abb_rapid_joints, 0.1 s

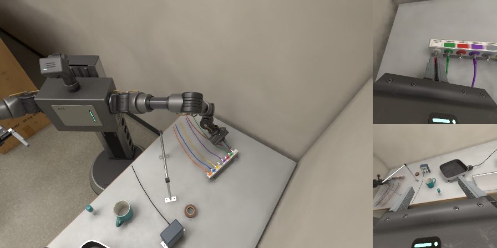R joints 109 44 -53 129 -64 1 -43, 467 -85 425, 50 78 -39, 83 -55 -5, 110. L joints 138 60 96 106 61 -37 -49, 181 830 45, 45 65 -62, 66 -70 -26, 5. Torso joints 617. Base. Camera 873 583 1144, -62 0 -78, -1 100 0
T_ROB_R: MoveAbsJ [108.5,44.0,-53.1,128.5,-64.2,1.3,-43.4], vmax, fine, tool0;
T_ROB_R: g_MoveTo 110.0;
T_ROB_L: MoveAbsJ [138.3,60.1,96.2,105.6,60.6,-37.5,-49.4], vmax, fine, tool0;
T_ROB_L: g_MoveTo 4.6;
Set_torso [617.1];
Set_base [0.0,0.0,0.0];

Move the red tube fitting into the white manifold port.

T_ROB_R: MoveAbsJ [108.5,43.9,-53.2,128.4,-64.2,1.3,-43.5], vmax, fine, tool0;
T_ROB_L: MoveAbsJ [138.2,60.1,96.6,105.4,60.1,-37.9,-49.1], vmax, fine, tool0;
T_ROB_L: g_MoveTo 0.0;
Set_base [0.3,0.0,0.0];
